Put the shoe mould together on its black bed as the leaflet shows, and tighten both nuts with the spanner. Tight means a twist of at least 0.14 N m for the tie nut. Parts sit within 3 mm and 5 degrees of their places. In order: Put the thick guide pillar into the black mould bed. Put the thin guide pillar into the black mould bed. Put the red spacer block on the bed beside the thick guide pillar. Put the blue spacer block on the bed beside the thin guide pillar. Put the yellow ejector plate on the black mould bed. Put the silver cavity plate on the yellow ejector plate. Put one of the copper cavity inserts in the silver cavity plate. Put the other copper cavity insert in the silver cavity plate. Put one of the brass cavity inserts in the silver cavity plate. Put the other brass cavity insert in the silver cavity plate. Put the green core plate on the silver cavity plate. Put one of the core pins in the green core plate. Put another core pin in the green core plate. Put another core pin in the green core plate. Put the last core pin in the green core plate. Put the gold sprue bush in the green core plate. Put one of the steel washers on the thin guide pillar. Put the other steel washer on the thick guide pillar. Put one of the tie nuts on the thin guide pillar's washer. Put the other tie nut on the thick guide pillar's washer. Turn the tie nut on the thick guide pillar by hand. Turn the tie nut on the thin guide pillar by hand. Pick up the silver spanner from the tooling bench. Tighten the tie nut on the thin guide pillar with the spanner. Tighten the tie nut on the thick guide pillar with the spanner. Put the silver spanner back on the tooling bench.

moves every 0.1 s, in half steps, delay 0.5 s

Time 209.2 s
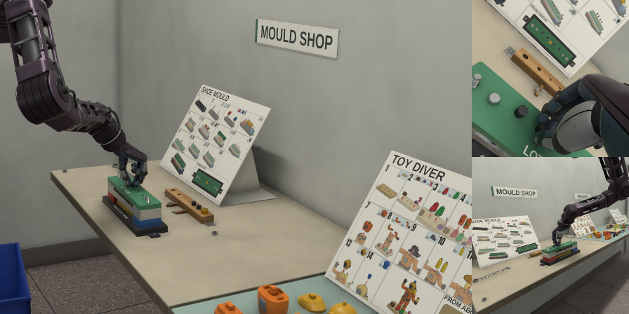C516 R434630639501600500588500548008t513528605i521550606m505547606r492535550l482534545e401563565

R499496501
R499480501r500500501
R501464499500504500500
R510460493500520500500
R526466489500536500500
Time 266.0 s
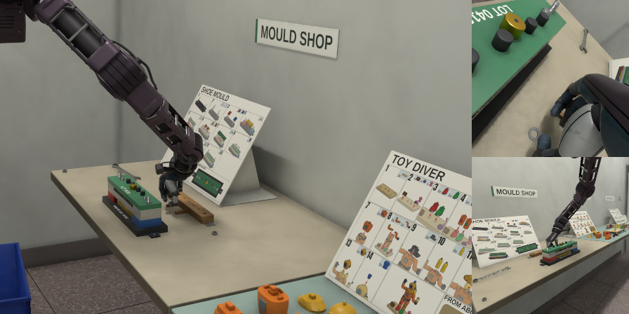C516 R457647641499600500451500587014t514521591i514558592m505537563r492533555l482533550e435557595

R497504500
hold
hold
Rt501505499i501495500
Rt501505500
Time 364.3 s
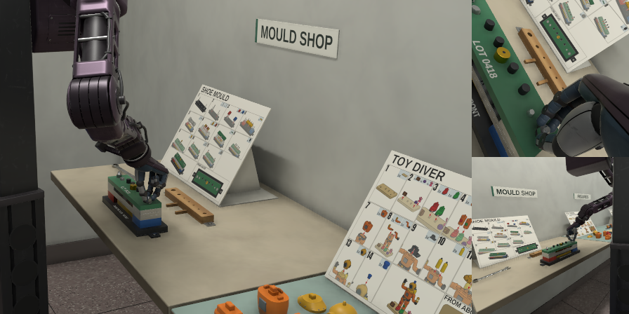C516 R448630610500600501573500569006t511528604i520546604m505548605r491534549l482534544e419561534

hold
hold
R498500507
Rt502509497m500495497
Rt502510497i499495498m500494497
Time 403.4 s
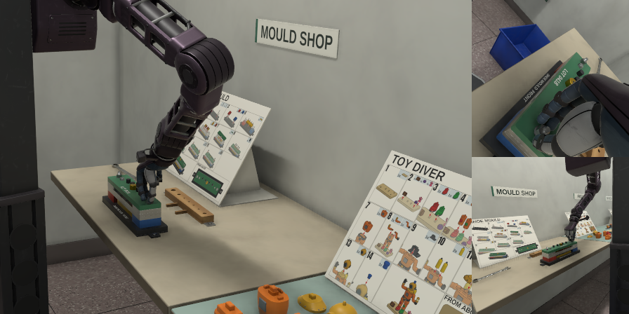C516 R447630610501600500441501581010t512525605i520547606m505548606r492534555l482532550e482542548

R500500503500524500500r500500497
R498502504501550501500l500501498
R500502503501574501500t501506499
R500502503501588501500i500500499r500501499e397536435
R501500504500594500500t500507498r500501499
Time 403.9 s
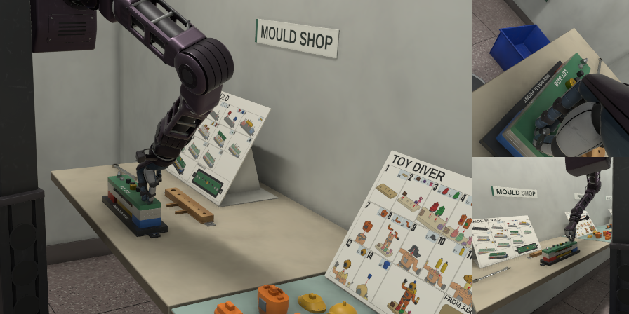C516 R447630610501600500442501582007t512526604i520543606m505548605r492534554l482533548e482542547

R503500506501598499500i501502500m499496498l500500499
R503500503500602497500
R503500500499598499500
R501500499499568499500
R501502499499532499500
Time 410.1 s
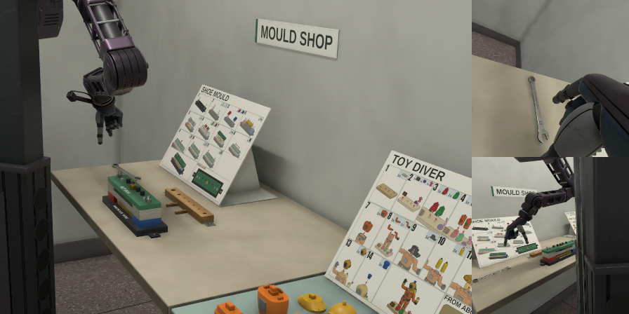C516 R406616696500600500505500600050t513497603i513581605m505537563r492533556l482532550e437554616

R507528534496426498500t500505500i500495500
R510526534496426498500i501495500
R509526536499426499500i501496500
R509526536499426499500
R506528536497426497500t501503499i500498500
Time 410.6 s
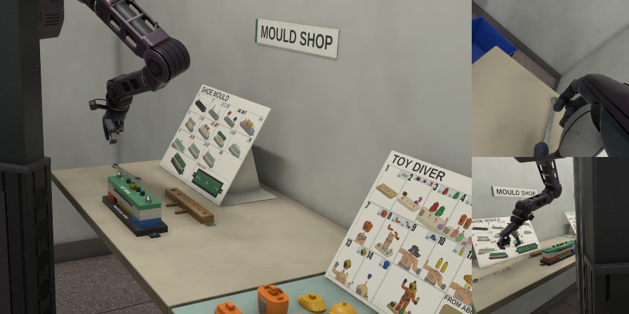C516 R408623703502600497449503586022t514516591i514564591m505537563r492533556l482532550e459549639

R505528534499426496500t501501499i500498500l500500499
R503526533500424497500t500503499i500497499m500500498r500500498l500500498
R503524533500424497500t500501500i500499500m500500499r499500500l500501500
R503524533500426497500t500503499i500498499m500500498r500501498l500501499
R505528531500426497500t500501500i499502500m500500501r500500501l500500501
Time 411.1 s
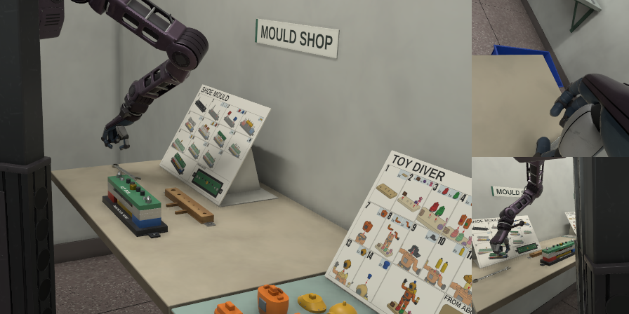C516 R411630712506600498407507536016t514519591i515557591m505537563r492533556l482532550e465546666

R506530530500430497500i500502500
R505538526502442496500
R502542517503460497500
R500530508501478499500
R499512501
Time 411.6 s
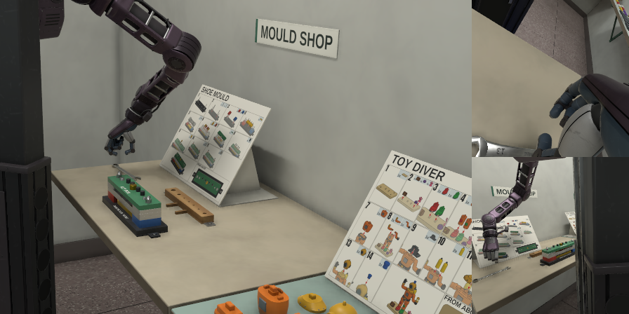C516 R413638722508600504407509465012t514522590i514556591m505537561r492534555l482533550e458552684

hold
hold
hold
hold
hold
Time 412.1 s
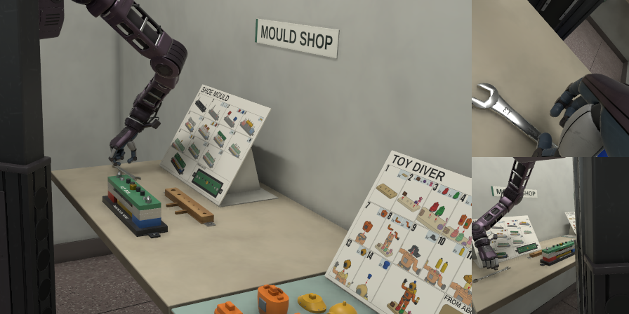C516 R414645725508599506419510443013t514522590i515557591m505537562r492533556l482533550e450557693

R499500499
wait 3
R504500496
R509504495
R507514496
R501522499
R499524499
R497524500
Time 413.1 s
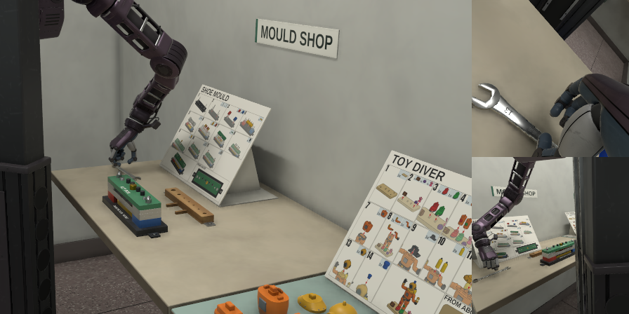C516 R415645724508599506419511443013t514522590i515557591m505537562r492533556l482533550e451556693

R497520500
R497512500
R500506500
Ri500500501
hold
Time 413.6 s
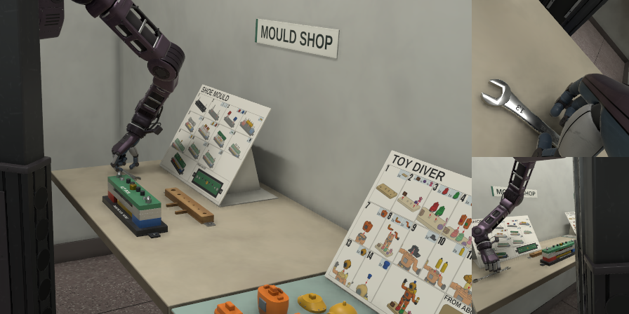C516 R416650724508599506419510443013t514522590i515557591m505537562r492533556l482533550e448559693

hold
R500504500t500504500i500496501
hold
Ri500496501
Rt500503500i500496500
Ri500496500
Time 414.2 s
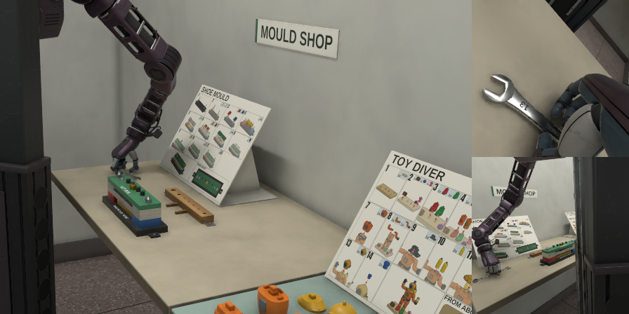C516 R416652724508599506419510443012t514522590i515557591m505537562r492533556l482533550e446560693

Rt500497501i500496501
Rt500496500i500496501
Ri500496501
Ri500496501
Ri500496501
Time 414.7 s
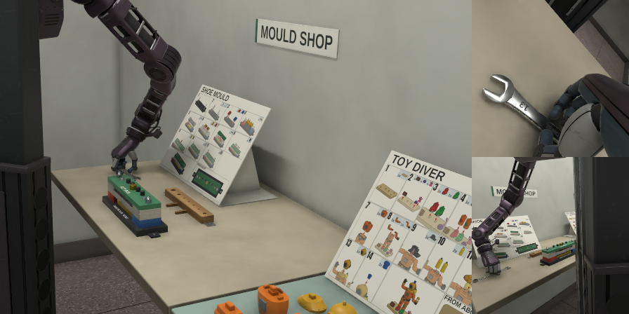C516 R416652724508599506419510443005t514527590i515552591m505537562r492533556l482533550e446560693

Ri500496500
Ri500496500
Rt500502499i500499499
Rt501505499i501498499m500500498r500500498l500500498
R500500500m500500497l501500498
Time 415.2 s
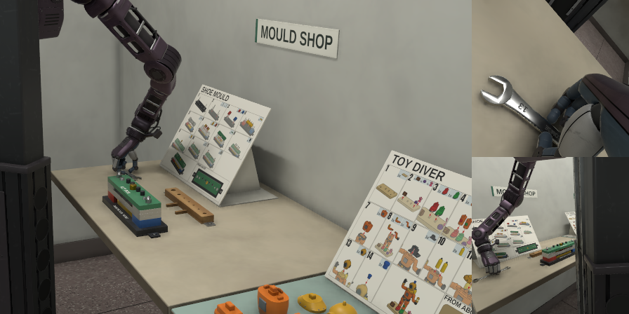C516 R415652724508599506419510443006t514523590i516546591m506537562r492533556l482533550e446560693

R500498500t501505499i501496499r500500497
R499494499499498499500i500495497m500500497l501500498
R499490499t500503498i500495497m500500497r500500498
R497486500500500500500
R499486499m500500497r500500498l500500498
R500488500
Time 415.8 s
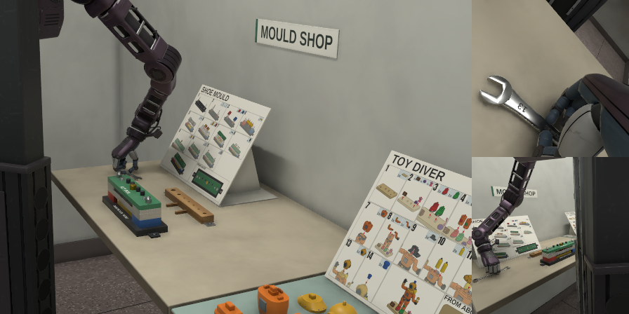C516 R416652724508599507419511443004t515525590i516546592m506537560r492533554l482533549e447560693

hold
R497498500m500500498r500500498l500501498
hold
hold
Rm500501499r500501499l501499501
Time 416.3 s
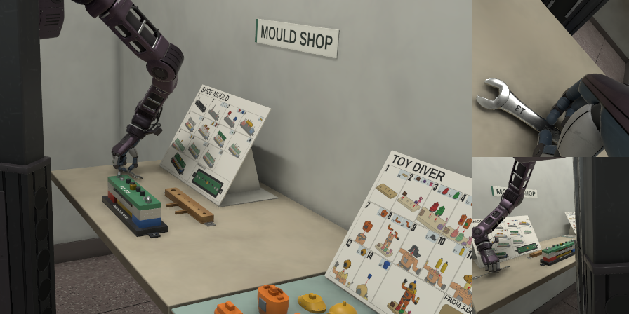C516 R416649724509599506419510443003t515525591i516545591m506537556r492533551l483533546e449559693

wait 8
R500474494500496500500
R502448484501490499500
R510432458501470499500
R518430431501450499500
R524442406502432496500
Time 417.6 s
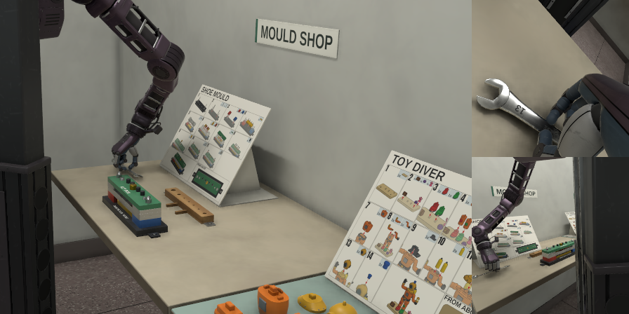C516 R416649724508599506419510442004t515525591i516545591m506538553r492534549l483532545e449559693

R526458393504422496500
R527474389503420497500
R527482389503420497500e529466467
R529486388504420499500e526464470
R529486391503420500500
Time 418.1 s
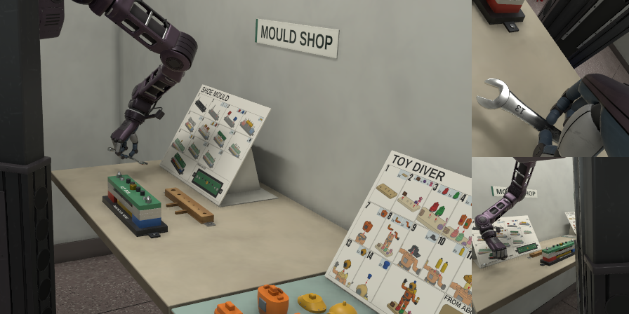C516 R420633708507599512449514415004t515525591i516545591m506538553r492534549l483532545e460549685

R530484392503420500500
R530484392504420502500
R530484389504420502500
R529486391504420502500
R529486393504420502500
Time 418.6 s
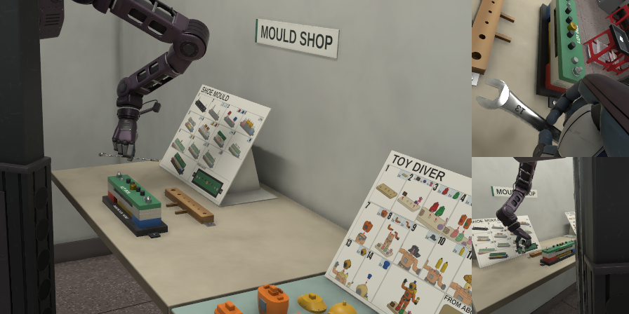C516 R427629682498598518511518402004t515525591i516545591m506538553r492534549l483532545e468540675

R529484393503420503500e507466422
R529484396501420504500e501460414
R530484395503420503500e500458424
R531484396504420504500e498462442
R530484398501420504500e497472459
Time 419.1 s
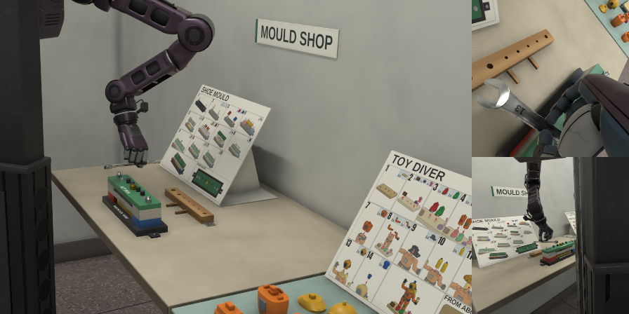C516 R434625653484598515572522435004t515525591i516545591m506538553r492534549l483532545e471534659

R527484398500420506500e494484467
R527484398500418506500e492494471
R526484399497420506500e488504470
R524486397496420504500e484514468
R526490399496420504500e480522467
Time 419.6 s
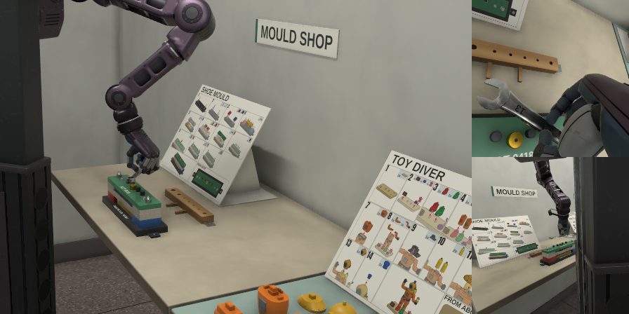C516 R443621622474596498596526506004t515525591i516545591m506538553r492534549l483532545e471525641

R524496400496424504500e473528460
R519518419497438503500e466538458
R513536444497456500500e464542462
R506528475497476500500
R502510493499492499500
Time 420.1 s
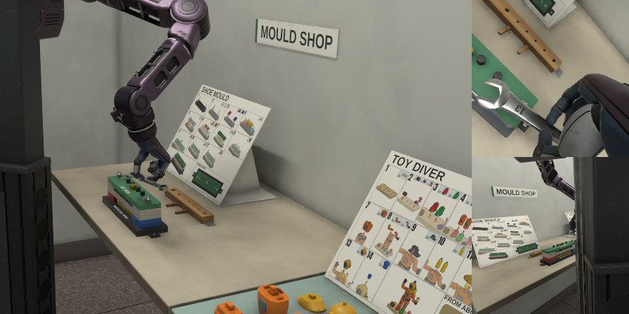C516 R450618594478595478566531568004t515525591i516545591m506538553r492534549l483532545e467527633

R500500503
hold
hold
hold
hold
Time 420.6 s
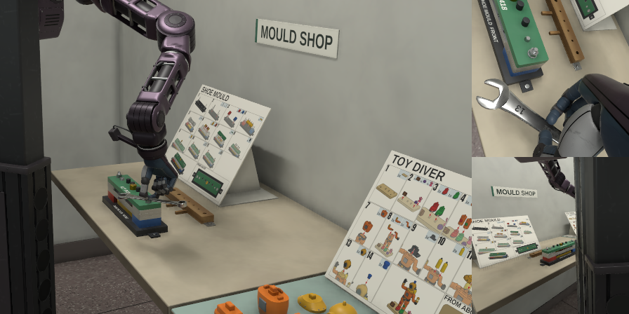C516 R453623582484594471545533583004t515525591i516545591m506538553r492534549l483532545e461534626

hold
R498496504
hold
R500498503
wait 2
B500500505
B499500518
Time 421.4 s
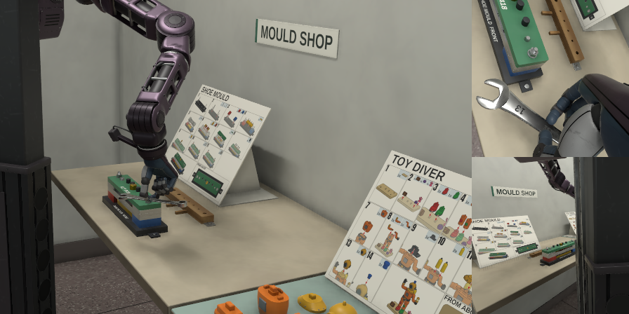C516 R453623583484595472545532583004t515525591i516545591m506538553r492534549l483532545e461534626

B498500536
B498500551
B498500558
B498499558
B498499551
B499500537
B500501519
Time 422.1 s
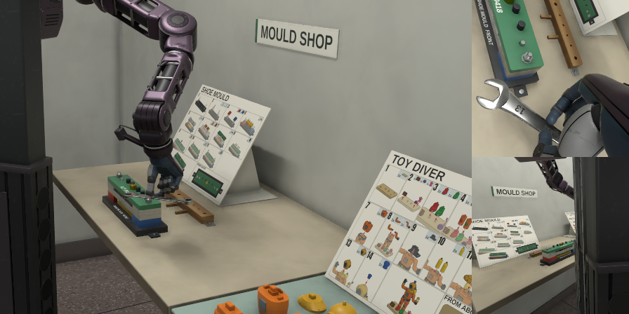C516 R458623590487595471539532586004t515525591i516545591m506538553r492534549l483532545e463534636

hold
hold
hold
hold
hold
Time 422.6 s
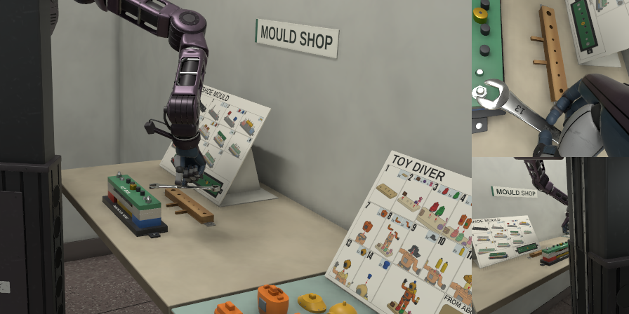C516 R469623609492595468523533592004t515525591i516545591m506538553r492534549l483532545e465534653

R499522501
R499542499
R499536499
hold
hold
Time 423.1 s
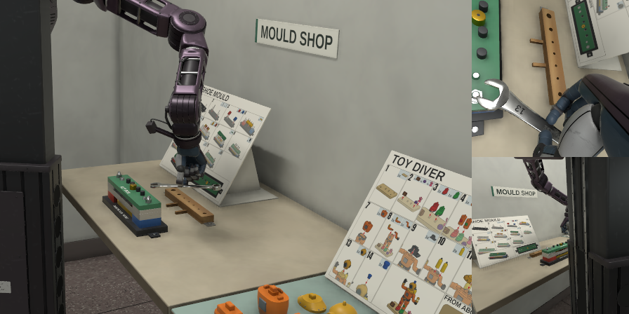C516 R469623609492595468523533592004t515525591i516545591m506538553r492534549l483532545e465534653

hold
hold
hold
hold
hold
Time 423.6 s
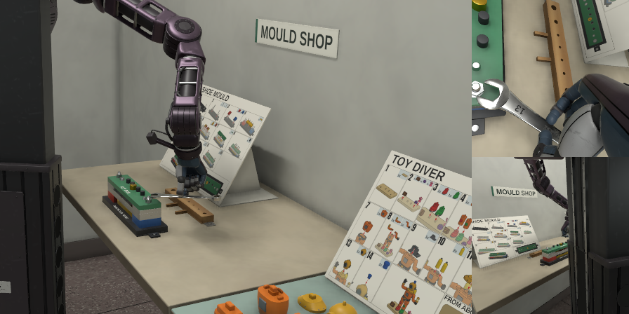C516 R469629608492595468523533592004t515525591i516545591m506538553r492534549l483532545e463539651

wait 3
R501510504490500507500
R505520506481502512500
R505520506486502508500
R500512503
R493506501
R490502501
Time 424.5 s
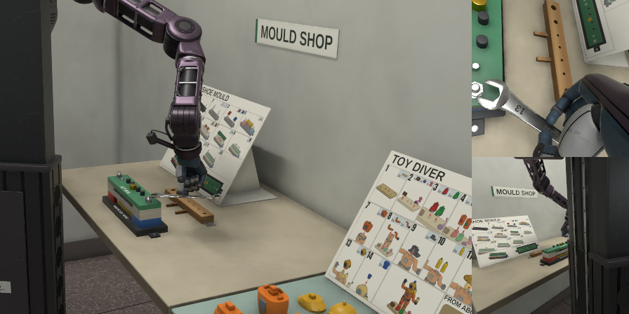C516 R469630608490594466522535591004t515525591i516545591m506538553r492534549l483532545e463539651

R490500501
R491498503
R490498501
R490498501
R487498501
